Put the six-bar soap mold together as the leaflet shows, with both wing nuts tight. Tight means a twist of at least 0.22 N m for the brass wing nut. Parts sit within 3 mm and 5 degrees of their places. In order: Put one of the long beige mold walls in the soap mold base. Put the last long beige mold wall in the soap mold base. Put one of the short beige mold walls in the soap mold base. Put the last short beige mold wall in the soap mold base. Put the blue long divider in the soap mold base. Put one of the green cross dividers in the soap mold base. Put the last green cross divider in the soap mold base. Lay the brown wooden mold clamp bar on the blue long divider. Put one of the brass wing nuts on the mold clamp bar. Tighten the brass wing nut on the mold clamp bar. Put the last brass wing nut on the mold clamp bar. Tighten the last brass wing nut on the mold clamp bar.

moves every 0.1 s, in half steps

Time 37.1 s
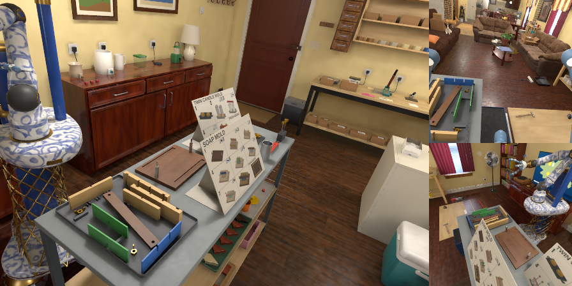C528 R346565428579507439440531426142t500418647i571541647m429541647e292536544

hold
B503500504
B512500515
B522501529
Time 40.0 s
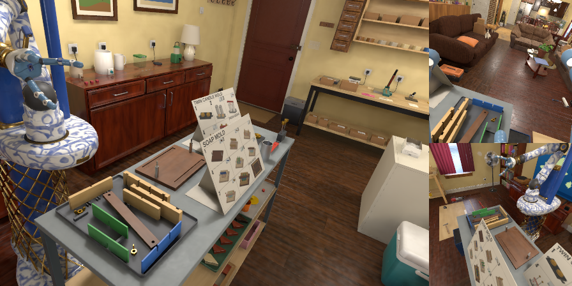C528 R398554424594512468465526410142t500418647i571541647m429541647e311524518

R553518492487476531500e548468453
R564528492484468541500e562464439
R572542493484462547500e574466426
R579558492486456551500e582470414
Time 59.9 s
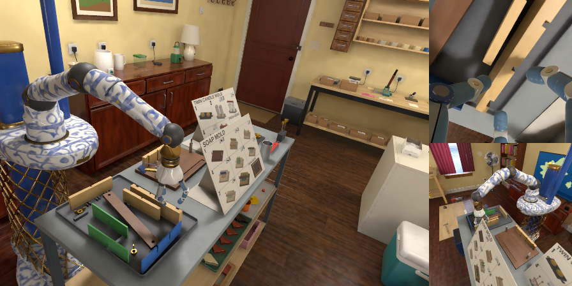C528 R477651425500600500550500586054t500479647i536521647m464521647e405561450

R500510500
R500512500
R499510498
R499510498
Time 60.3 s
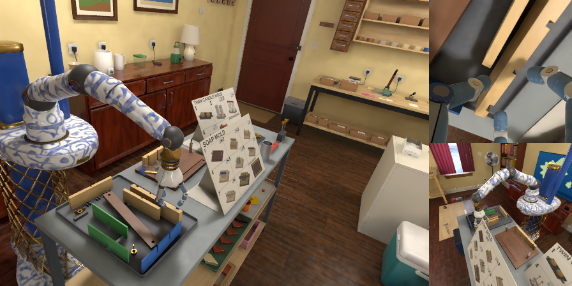C528 R477654425500600500550500586054t500479647i536521647m464521647e405562450

R498510501
R498510501
R500510500
R500512500
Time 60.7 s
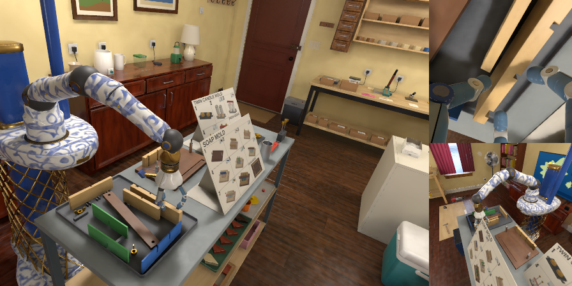C528 R477656425500600500550500586054t500479647i536521647m464521647e406563449

R500512500
R500510500
R500508500500502500500
hold
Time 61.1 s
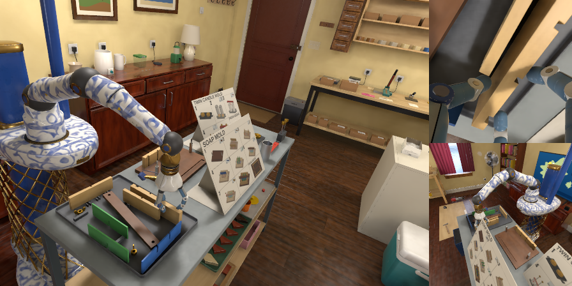C528 R477658425500600500551500586054t500479647i536521647m464521647e406565449

hold
hold
Rt500513500i488493500m512493500
hold
Ri488493500m511493500
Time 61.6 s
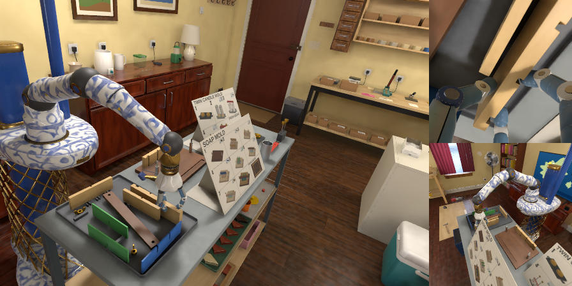C528 R477658425500600500551500586036t500487648i527517647m472518647e406565449

Rt500510497i491494499m509494499
Rt500514495i489492498m511490497
Rt500517492i487489496m513487495
Rt500520489i487487494m513483493
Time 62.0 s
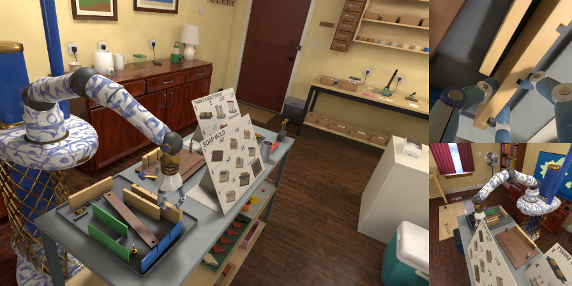C528 R477658425500600500551500586030t500488649i524516648m478517647e406564449

Rt500522486i486484493m511481492
Rt500524484i487483493m508479493
hold
hold
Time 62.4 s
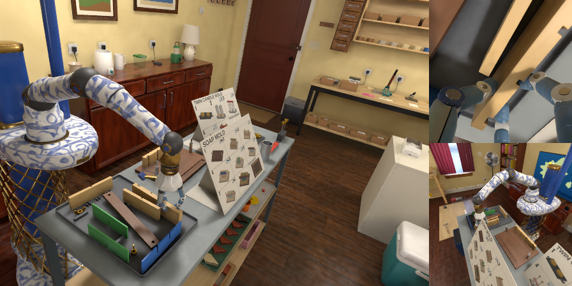C528 R477658425500600500551500586029t500488648i524516648m478515647e406565449

hold
R500478500
R500454504500498500500
R493432526500484500500
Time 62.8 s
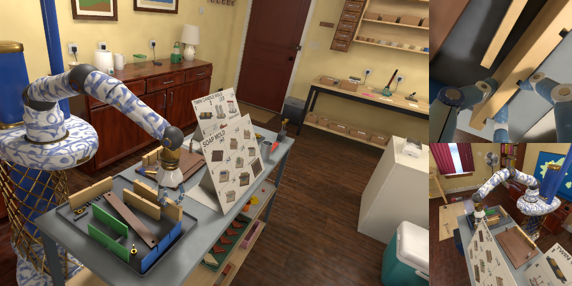C528 R477652426500600500549500587028t500488648i523516648m478514647e405562450

R487420555500468500500
R484426586500454500500
R486440607501444502500
R492454615501438502500
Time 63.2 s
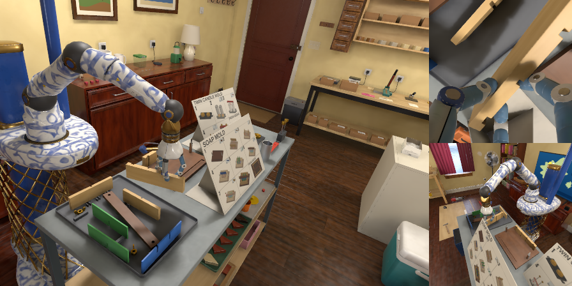C528 R474637445501600499514500599028t500488648i523517648m478514647e399548456

R498462619501436502500
R507472622501436502500
R518482622501436502500
R531492621503438501500
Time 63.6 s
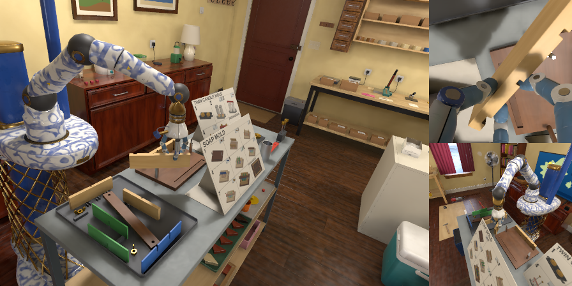C528 R477632472501600499466501594028t500488648i523517648m478513647e399543465

R542498617503438501500
R551502613500438500500
R559504610500440500500
R567506603502440499500
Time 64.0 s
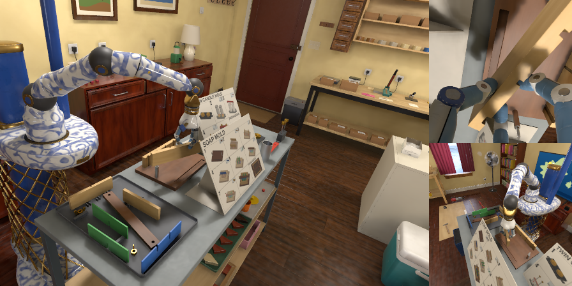C528 R489633497500600500427500568028t500488648i523517648m478513647e410553475

R567506594501444497500
R553504569499458498500
R537502545499472498500
R520502522499486498500
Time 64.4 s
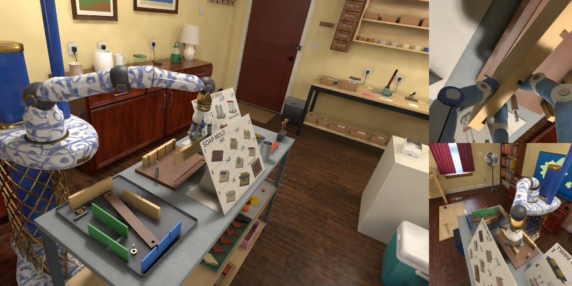C528 R499634510500600501411500545028t500488648i523517648m478513647e420569490

hold
hold
hold
R499520498498496501500
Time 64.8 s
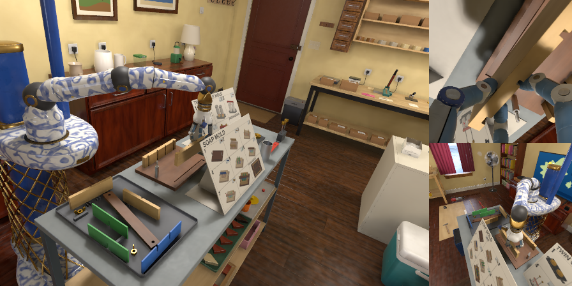C528 R500634510501600500410500543028t500488648i523517648m478513647e420571491

R497546499496492501500
R497566499496492501500
R497576499
R499566498498498501500
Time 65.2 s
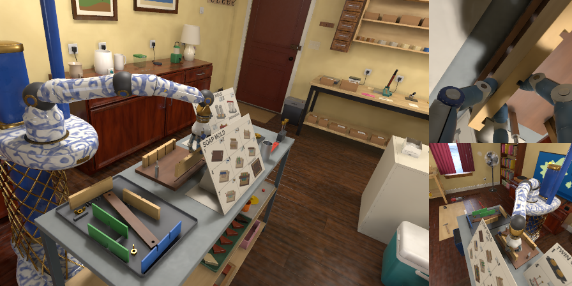C528 R499650510499600498408500539028t500488648i523517648m478513647e422575490

R499544498
R500520500
hold
hold
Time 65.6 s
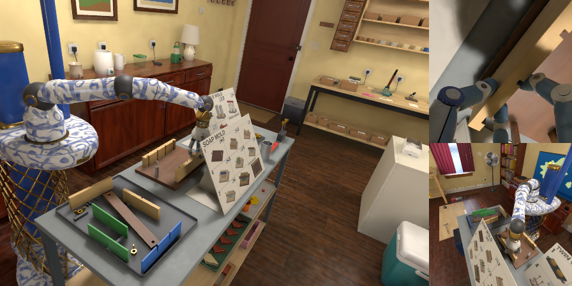C528 R499654510499600498408500539028t500488648i523517648m478513647e422578490

R498498501
R498500501501500502500
R498502501
R500506500501500502500
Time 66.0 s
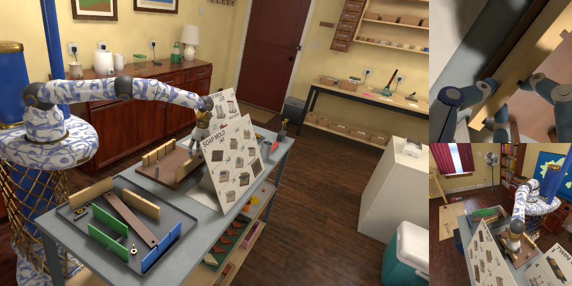C528 R499655510498600499408499539028t500488648i523517648m478513647e423578490

R499510498
R500510500
R500508500
R498506501
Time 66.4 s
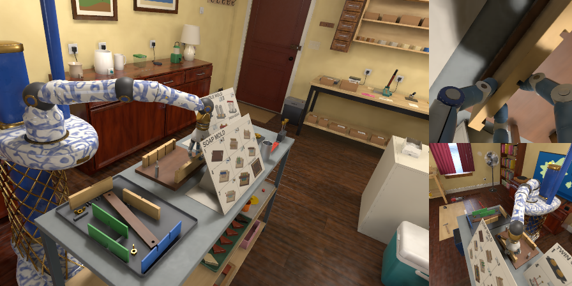C528 R499656510498600499408499539028t500488648i523517648m478513647e423580490

hold
hold
Rt500490499i512507500m488507500
Rt500490498m489506500
Rt500490497m489506500
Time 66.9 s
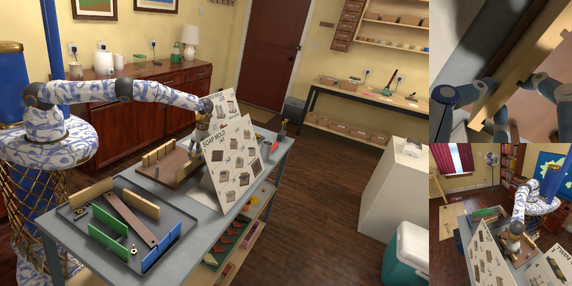C528 R499657510498600499408499539041t500482646i528520648m472516647e423580490

Rt500492499i513507499m488508499
R500500500t500500501i507502499m493505500
Rt500504502i503499499m496502500
Rt500506501
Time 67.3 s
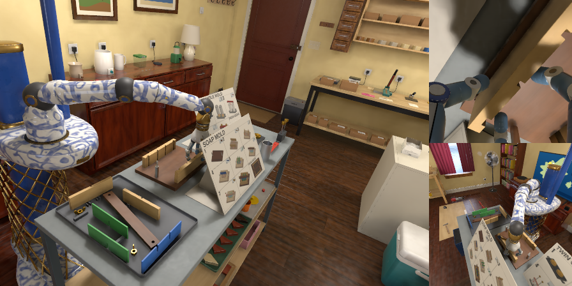C528 R499657510498600499408499539059t500478647i538524647m462523647e423580491

Ri499498500
Rt500502500i499498500
Rt500501500
Rt500501500
hold
R499494498
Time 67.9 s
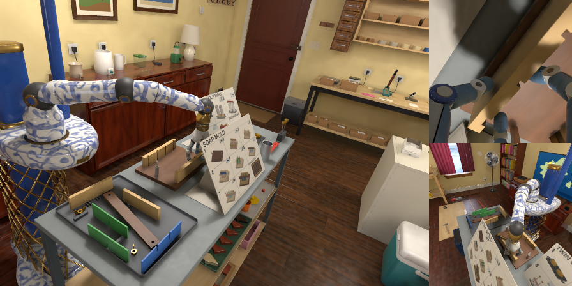C528 R499657510498600499408499539054t500483647i537522647m462522647e423580491

R499472498
R500452500
R500462500
hold
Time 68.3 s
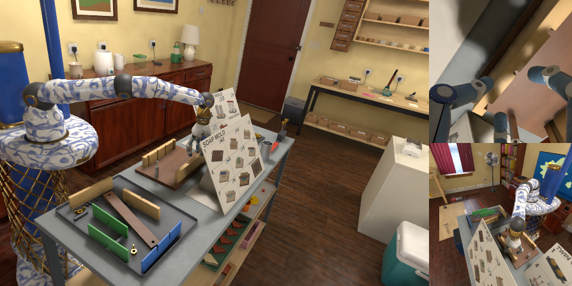C528 R499650510498600499408499539054t500483647i537522647m462522647e422577491

hold
hold
R498478501t500487500i489493500m512493500
R497458497500506500500
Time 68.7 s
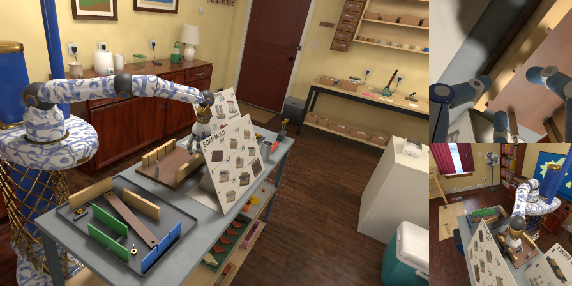C528 R499647510498600499408499539050t500477647i533519647m467519647e422576491

R492462486501528502500
R488480475500550504500
R484492470498560505500
R481500469498564505500i499500500
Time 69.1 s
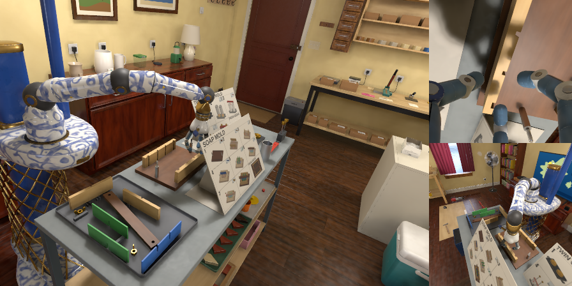C528 R496643505495600499429497571045t500470647i527515647m474515647e421572488

R482502466498564505500
R483504468498564505500
R483502468500564504500
R480502467500564504500
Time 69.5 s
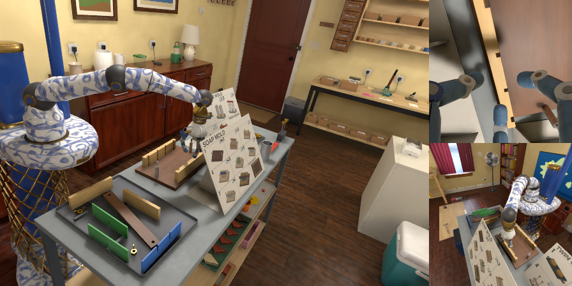C528 R492644498492600502472496596044t500470647i526515647m474515647e419568483

R480502465498566505500
R479502463498564505500
R479502463500564504500
R478502461501564504500
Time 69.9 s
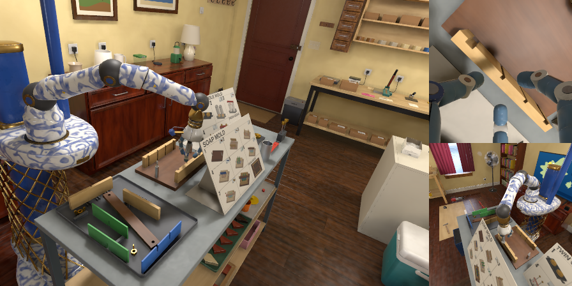C528 R488644491490599505515497599044t500470647i526515647m474515647e416562478

R477502459501564504500e484480465
R477502458502564506500e482480466
R477502458504564505500
R474504456503564503500
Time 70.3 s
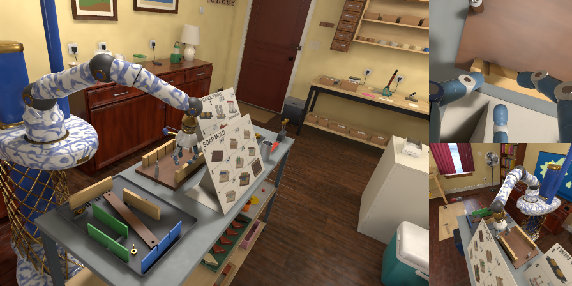C528 R483645482491599511560497580044t500470647i526515647m474515647e412557471

R473504455503564503500
R473502453503564503500
R472502451503564503500
R472502451505564502500
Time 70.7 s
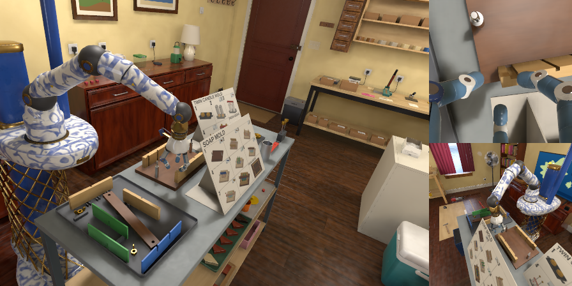C528 R477646471497598517594497535044t500470647i526515647m474515647e406551466

R472504451505564502500
R473504453504564500500
R473504453504564500500
R473502455504564500500
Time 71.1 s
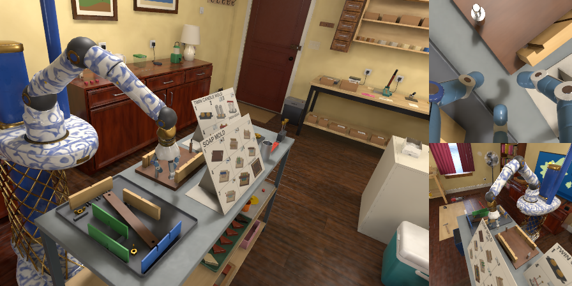C528 R471647460506598521599497486044t500470647i526515647m474515647e400545462

R474502456504564499500
R475504458504564499500
R476502460504564499500
R476502462503564497500
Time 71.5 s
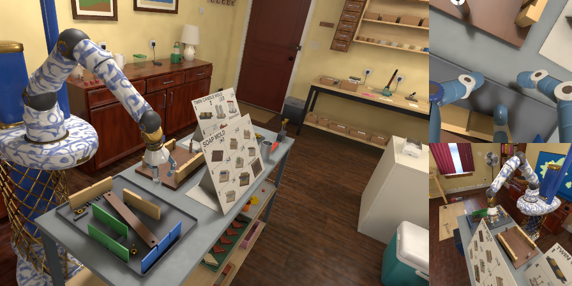C528 R466648451517597518580497440044t500470647i526515647m474515647e394540461

R476502462503564497500
R477502464503564497500
R478502466503564497500
R479502469501564497500
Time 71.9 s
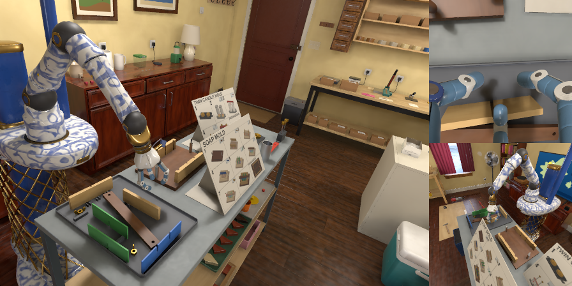C528 R461648443526596509541498409044t500470647i526515647m474515647e390535463

R480502471500562496500
R482504471500562496500
R481502469500564496500
R482502471500564496500
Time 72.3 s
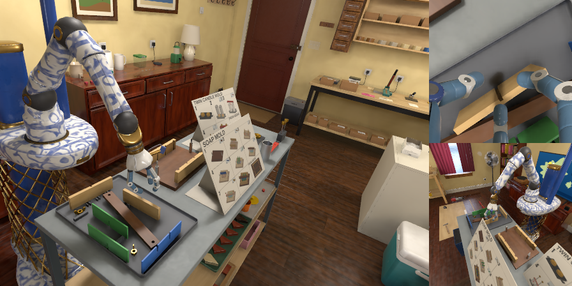C528 R457649436531595496493498400044t500470647i526515647m474515647e389532468

R483502472500562496500
R483502474500560496500
R487502479499546496500
R492500486499530498500
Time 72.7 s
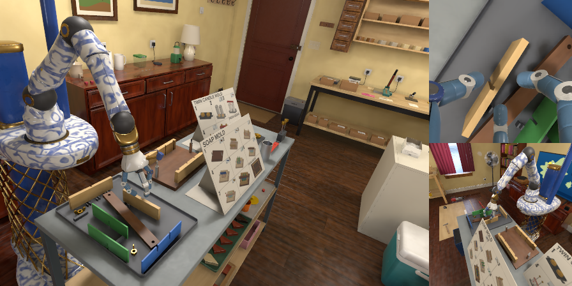C528 R454650431530594486458500409044t500470647i526515647m474515647e391532474

R495500493500516500500
hold
hold
Rt500509500
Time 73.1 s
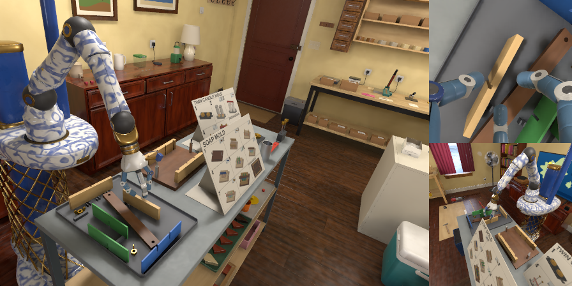C528 R454650430529594484451500413044t500470647i526515647m474515647e391532476

hold
hold
hold
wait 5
R500502500
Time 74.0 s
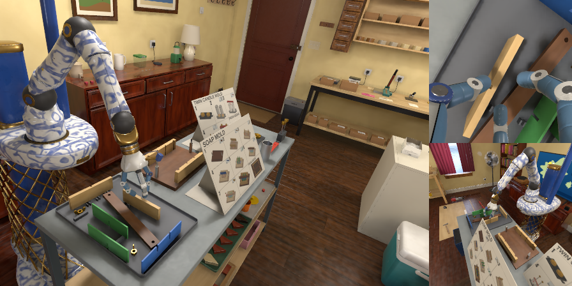C528 R454650430529594483452500412038t500479647i526515647m474515647e391532476

R500508500
R500510500
R500512500501500497500
R500512500
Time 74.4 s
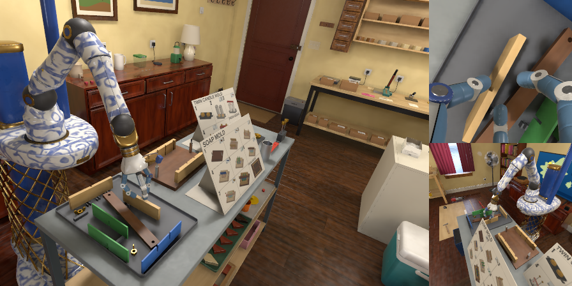C528 R454652430530594484452501413038t500479647i526515647m474515647e392533475

R500510500
R500510500
R500510500
R500510500
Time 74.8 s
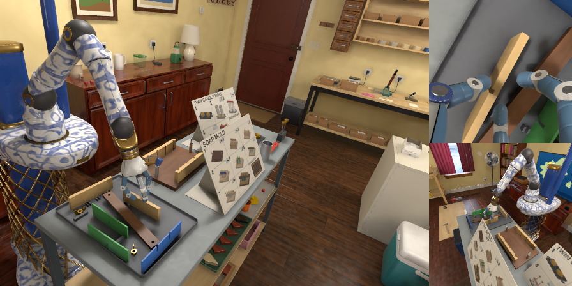C528 R454655430530594484452501412038t500479647i526515647m474515647e393534473

R500510500
R500512500
R500512500
R500510500
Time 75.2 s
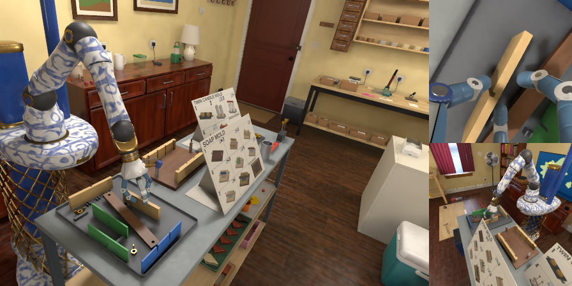C528 R454657430530594484452501413038t500479647i526515647m474515647e394535472

R500510500
R500510500
R500510500
R500510500
